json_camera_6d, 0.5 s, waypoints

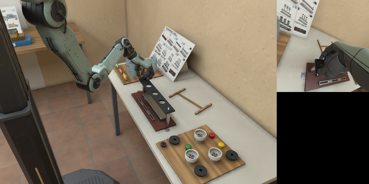R 38 -97 1457, 2 82 57, 99 4 -10, 33, tips 17 29 148, 32 81 150, 9 81 150, -14 50 70. Base. Camera 898, -2 -82 -58
{"arm": {"position": [0.038, -0.097, 1.457], "rotation": [0.106, -0.573, 0.813, 0.994, 0.044, -0.098], "gripper": 0.033, "thumb": [0.017, 0.029, 0.148], "index": [0.032, 0.081, 0.150], "middle": [0.009, 0.081, 0.150], "ring": [-0.014, 0.050, 0.070]}, "base": [0.000, 0.000, 0.000]}

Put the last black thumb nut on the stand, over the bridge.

{"arm": {"position": [0.037, -0.097, 1.457], "rotation": [0.105, -0.573, 0.813, 0.994, 0.044, -0.097], "gripper": 0.033, "thumb": [0.019, 0.030, 0.149], "index": [0.032, 0.083, 0.150], "middle": [0.008, 0.082, 0.150], "ring": [-0.014, 0.048, 0.080]}, "base": [0.000, 0.000, 0.000]}
